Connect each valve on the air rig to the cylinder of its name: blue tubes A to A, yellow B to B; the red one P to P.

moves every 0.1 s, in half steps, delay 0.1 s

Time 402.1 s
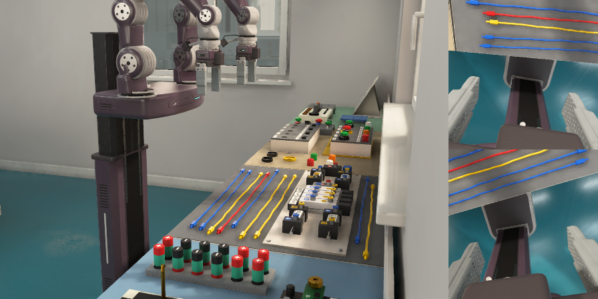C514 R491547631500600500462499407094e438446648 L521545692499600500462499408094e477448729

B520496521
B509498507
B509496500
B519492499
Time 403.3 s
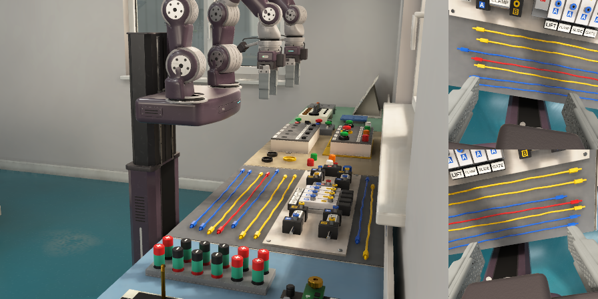C514 R534547605500600499469499405094e481446617 L560545668499600499469499405094e513448701

B549481500
B541484500
B530488500
B519493500
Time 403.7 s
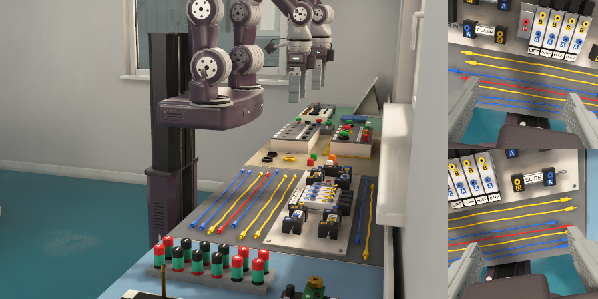C514 R553548590500600500469499405094e498446603 L578545653499600500469499405094e531448686

hold
hold
hold
hold
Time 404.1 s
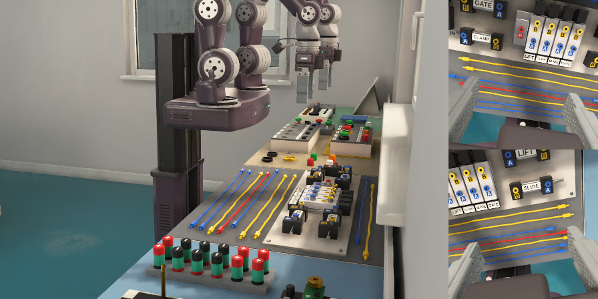C514 R556547587500600499469499405094e502446600 L581545650500600499469499405094e535447683

hold
hold
hold
hold
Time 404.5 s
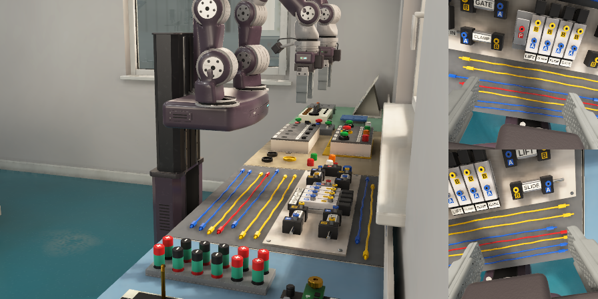C514 R556547587500600499469499405094e502446600 L581545650499600499469499405094e535448683

L497498503
hold
R500500500500500500495 L500500500500500500495
R501510496497496503500 L508512506504506499500
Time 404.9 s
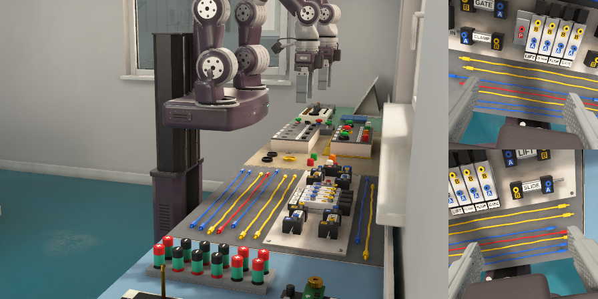C514 R556547587500600499469499405094e502446600 L581545651500600499469499405094e535448683

R503528489491492506491 L523530517511514495488
R508546482487488507500 L538550528517520492500
R512558474485484508491 L548564536520526489491
R520562471487480507500 L556570542520530489500
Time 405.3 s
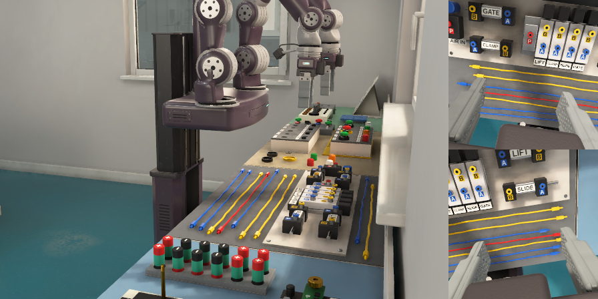C514 R556553585496600494475493404080e509448599 L586551654503600506461507408080e540449680

R523564468489478505489 L558570545518532487489
R528566464490474502500e578532483 L561572549516534488500
R535564465492474500488e576536482 L561570549514534488488
R542566461493472498500e573540478 L562570551510536489500
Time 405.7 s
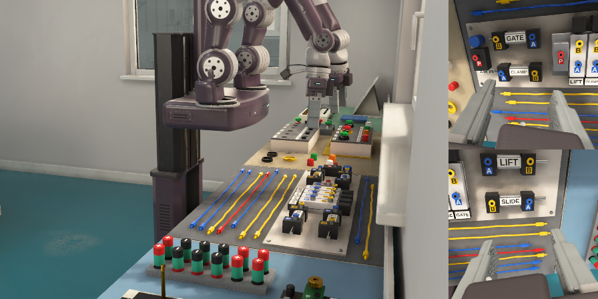C514 R561567578493599486491485402060e525454595 L598566663513598517443521421060e553456674

R546566460494468493487e568542473 L564570552508538490487
R548564460496466491500 L564566552506538490500
R550564459495466489487 L560566553504538491487
R550562461495464489500 L556564552504536493500
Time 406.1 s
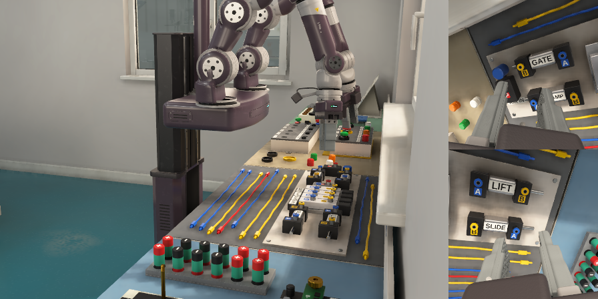C514 R571581570499598482513482402035e540463590 L613582674523596518426530440035e567466675

R549562463495462487500 L552562553504536493500
R543562467493462489500 L545562551505536495500
R536562471492464492500 L537562549507534496500
R527560477486464495500 L532560546512532497500
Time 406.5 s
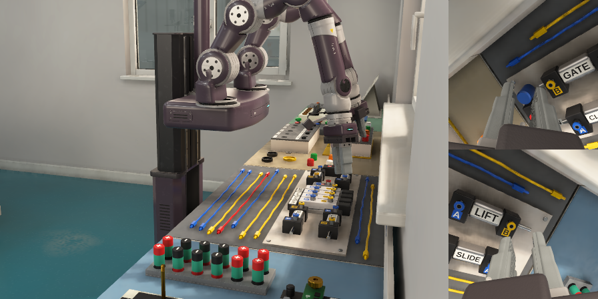C514 R581595562511597480536477410022e548475583 L624596684531594514414534462022e575479682

R520558481484466500497 L526558541514528499497
R515556486481468505500 L519556536518526500500
R512552489480470511500 L516552531523524501500
R510548491479472515500 L512548524526522504500
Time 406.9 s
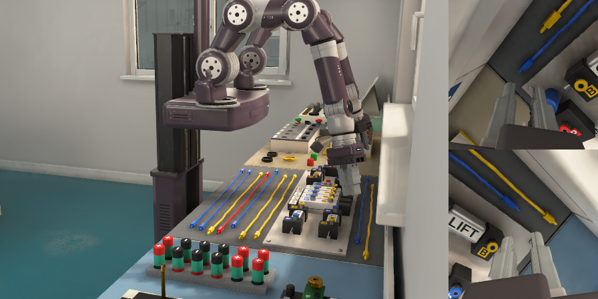C514 R585609558516595474557470424019e550490583 L630609693534593516408536484019e579493687

R506542492478474518500 L509542518526520506500
R503538495476478520500 L508536515529516507500
R501532498477480522500 L505532513529514507500
R500530500477482524500 L505530511531514507500
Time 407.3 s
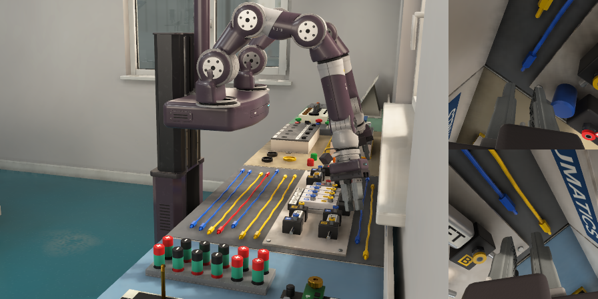C514 R587618557509592462574468441019e556500586 L633619697533590528406533504019e585503684

R502526500479484526500 L504526507529512507500
R500524500480484528500 L503524505531512509500
R500522500480484528500 L503522505531510509500
R500522500478486528500 L503520503529510509500
